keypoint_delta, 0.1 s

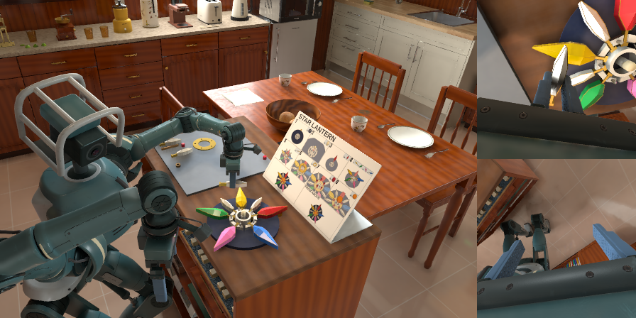R -133 632 529, 0 100 0, -1 0 -100, 110. L 0 826 1096, 0 100 1, -1 1 -100, 17. Base. Camera 911, 1 55 83, 100 -2 0

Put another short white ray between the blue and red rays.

R500500500500499500500500500 L532500459501500515503501481 B500500500
